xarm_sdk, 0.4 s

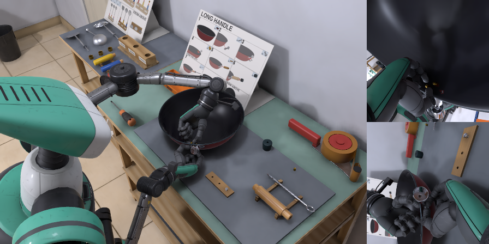R 500 130 81, 44 90 8, 76 -32 -57, 0, tips 18 36 107, 20 55 109, 7 45 62, -11 43 56, -22 42 51. L 499 130 86, -51 -78 -37, 46 -61 64, 4, tips 18 -33 106, 19 -61 108, 6 -43 72, -10 -40 63, -22 -39 57. Base. Camera 298 -659 952, 17 71 -68, 95 -30 -8
right.set_servo_cartesian([500.1, 129.7, 81.2, -81.7, -55.1, -32.7])
right.set_gripper_position(0)
right.move_thumb(18.4, 36.3, 106.7)
right.move_index(19.6, 54.7, 108.6)
right.move_middle(6.7, 45.4, 62.4)
right.move_ring(-10.6, 43.3, 56.0)
right.move_little(-21.9, 41.8, 51.2)
left.set_servo_cartesian([498.9, 130.2, 85.7, 120.1, 42.2, -12.1])
left.set_gripper_position(38)
left.move_thumb(17.6, -32.7, 106.5)
left.move_index(18.6, -60.7, 107.7)
left.move_middle(6.3, -43.4, 72.1)
left.move_ring(-9.8, -39.8, 63.0)
left.move_little(-21.6, -39.5, 56.5)
base.move(0.0, 0.0, 0.0)

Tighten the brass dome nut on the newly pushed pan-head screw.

right.set_servo_cartesian([500.3, 130.0, 81.1, -81.7, -55.1, -32.7])
right.set_gripper_position(3)
right.move_thumb(19.5, 44.9, 102.0)
right.move_index(20.6, 45.8, 103.3)
right.move_ring(-10.3, 43.1, 56.0)
right.move_little(-21.9, 41.7, 51.6)
left.set_servo_cartesian([499.3, 129.5, 85.5, 120.2, 42.3, -12.0])
left.set_gripper_position(0)
left.move_thumb(17.6, -37.8, 106.5)
left.move_index(18.4, -55.6, 107.7)
left.move_middle(6.3, -43.2, 74.3)
left.move_ring(-9.8, -40.4, 65.5)
left.move_little(-21.1, -39.0, 59.1)
base.move(0.1, 0.0, 0.0)
